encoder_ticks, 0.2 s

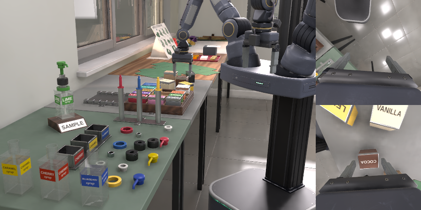R joints 86 23 16 122 -37 21 104, 156 -502 71, 0 0 -100, 60 -80 0, 77. L joints -4 16 -2 109 -23 58 15, 409 237 259, 0 0 -100, 0 100 0, 110. Torso joints 529. Base. Camera 1390 1040 495, -54 -79 -29, -82 57 0
3030,2312,2234,3431,1630,2281,3231,77,2000,2229,2024,3289,1785,2708,2219,110,529,0,0,2048

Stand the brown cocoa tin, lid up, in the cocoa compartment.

3000,2346,2197,3425,1594,2250,3266,77,2001,2230,2024,3289,1785,2707,2219,110,530,0,0,2048
